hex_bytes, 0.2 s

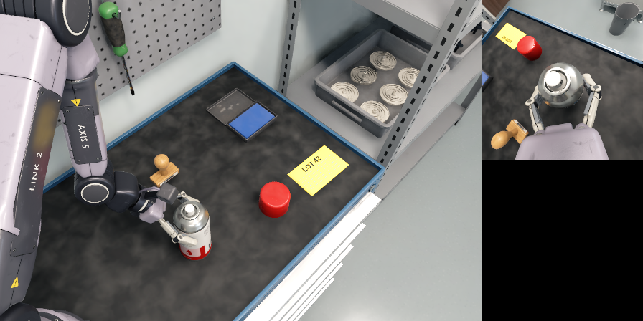R -74 702 354, 70 72 1, 1 1 -100, 65. Camera 810, 2 82 57, 100 -2 0

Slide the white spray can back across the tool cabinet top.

7F87FF806800800800000
